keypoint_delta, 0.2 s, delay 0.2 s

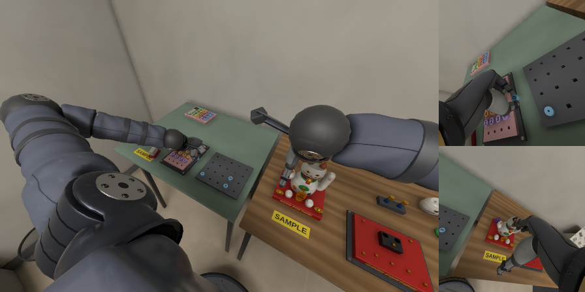R 195 331 258, 0 100 0, 67 0 74, 96, tips 15 -12 123, 21 106 124, 4 106 125, -13 107 122, -28 104 102. L -104 541 493, 0 100 3, -39 3 -92, 5, tips 15 -32 124, 16 -59 126, 6 -44 63, -10 -42 56, -22 -42 51. Base. Camera 602, 0 69 72, 100 0 0

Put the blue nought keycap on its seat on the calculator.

R500500500 L444501508500500506506500491t501485495i502515495m500499499r500499500l500500500 B500500500
